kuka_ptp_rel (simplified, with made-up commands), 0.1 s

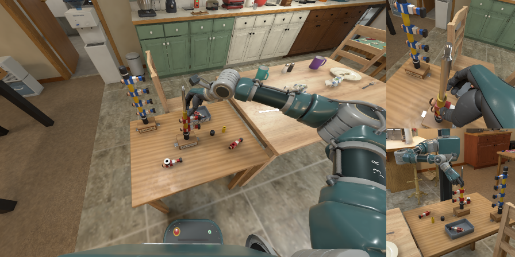R joints 85 42 -86 105 76 -49 58, 554 25 255, -17 43 -89, 95 32 -3, 33, tips 14 21 124, 23 69 126, 6 69 125, -10 41 60, -21 40 55. Torso joints 639. Base. Head 0 51. Camera 130 -2 654, 62 1 -78, 1 -100 0

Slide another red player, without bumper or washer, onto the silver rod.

PTP_REL {A1 1.39, A2 1.36, A3 0.38, A4 -0.30, A5 2.86, A6 -0.76, A7 -2.27}
GRIP(49.8)
SET_thumb({thumb_x -0.5, thumb_y 1.3, thumb_z 0.0})
SET_ring({ring_x 0.0, ring_y -0.1, ring_z 1.5})
SET_little({little_x -0.2, little_y -0.1, little_z 1.5})
SET_torso({t1 -4.4})
